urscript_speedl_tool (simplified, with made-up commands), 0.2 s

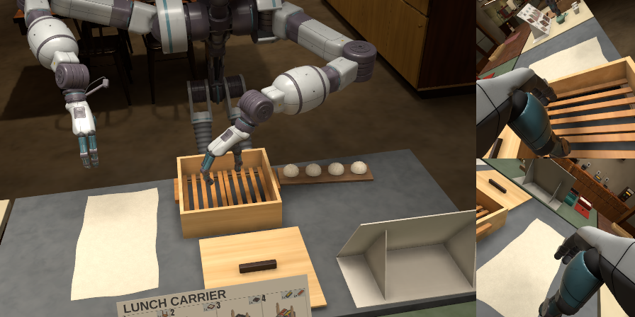R -511 898 1386, 0 100 1, 21 1 -98, 91, tips 22 2 153, 30 114 155, 6 114 154. L -90 975 1361, -1 100 2, 88 0 48, 86, tips 21 -7 153, 30 -114 155, 6 -113 155. Base. Camera 1125, -2 56 83, 100 4 0

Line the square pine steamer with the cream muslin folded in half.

right: speedl(in_tool([-0.045, 0.154, 0.067, 0.00, 0.00, 0.00]), a=5)
right: rq_move(99)
right: set_thumb([0.000, 0.034, -0.001])
right: set_index([0.000, -0.035, -0.001])
right: set_middle([0.000, -0.034, 0.000])
left: speedl(in_tool([0.007, -0.137, 0.000, 0.00, 0.00, -0.54]), a=5)
left: rq_move(102)
left: set_thumb([0.002, -0.007, 0.000])
left: set_index([0.001, 0.036, 0.001])
left: set_middle([0.000, 0.035, 0.001])
set_base([0.000, 0.000, 0.00])
